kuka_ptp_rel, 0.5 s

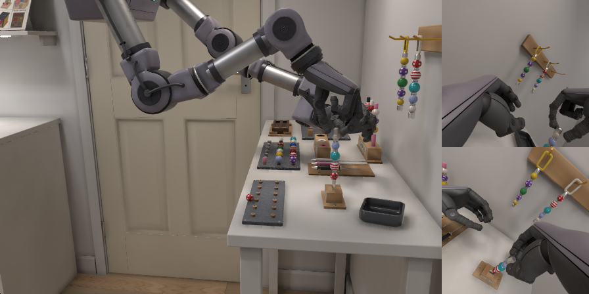R joints 19 4 101 4 -82 2, 569 -294 160, 0 1 -100, 100 -2 0, 16, tips 15 31 124, 22 63 126, 5 61 125, -12 41 60, -27 39 54. L joints 42 -17 27 100 -43 -51, 619 -186 142, 0 -98 -19, -95 6 -29, 21, tips 15 -29 125, 22 -65 126, 5 -65 125, -12 -65 122, -32 -65 109. Torso joints 620. Base. Camera 481 -1140 338, -17 95 -25, 99 17 -2

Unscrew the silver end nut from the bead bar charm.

R: PTP_REL {A1 7.37, A2 -11.98, A3 -18.11, A4 -41.33, A5 -9.02, A6 54.42}
R: GRIP(16.2)
R: SET_ring({ring_x 0.2, ring_y 0.5, ring_z 3.1})
R: SET_little({little_x -0.7, little_y -0.2, little_z 3.3})
L: PTP_REL {A1 -0.09, A2 -0.02, A3 0.16, A4 -0.11, A5 0.02, A6 0.11}
L: GRIP(20.4)
